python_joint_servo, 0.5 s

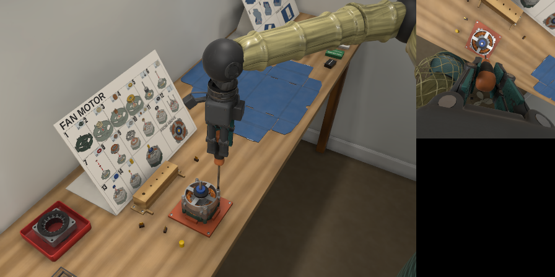R joints 102 67 81 123 -86 -89 -136, 604 -315 249, 1 -1 -100, 21 -98 1, 27. Torso joints 698. Camera 277 323 921, 36 -64 -68, -87 -50 0
arm.servo_j([1.779, 1.176, 1.405, 2.152, -1.501, -1.550, -2.381])
arm.gripper.move(0.027)
torso.move(0.698)

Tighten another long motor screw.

arm.servo_j([1.776, 1.175, 1.398, 2.149, -1.505, -1.545, -1.548])
arm.gripper.move(0.000)
